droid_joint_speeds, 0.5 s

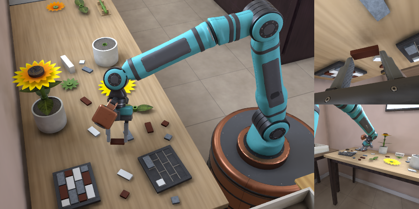R joints 23 13 99 37 64 -91, 783 -178 61, 34 44 -83, -79 61 0, 52. Camera 1146 567 1017, -43 -58 -69, -80 59 0

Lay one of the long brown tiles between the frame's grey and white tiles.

[-0.25, -0.22, 0.25, -0.19, -0.54, 0.89, 0.54]
